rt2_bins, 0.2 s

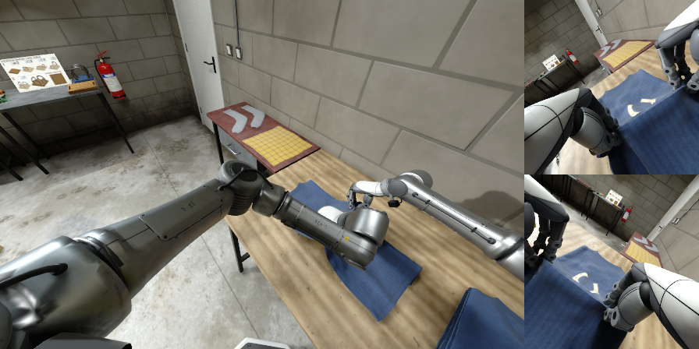R 650 -292 112, -6 8 -99, 66 75 2, 2, tips 16 34 134, 25 51 135, 8 54 136, -11 53 132. L 538 -177 113, 7 -6 -100, -76 -65 -2, 2, tips 16 -36 135, 26 -52 135, 7 -55 137, -11 -52 131. Base. Head 7 44. Camera 138 7 740, 72 9 -69, 13 -99 0

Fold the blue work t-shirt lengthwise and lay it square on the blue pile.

0 128 129 140 128 128 128 254 128 128 128 128 128 128 128 128 128 128 128 128 128 128 141 128 128 128 255 128 128 128 128 128 128 128 128 128 128 128 128 128 128 128 128 128
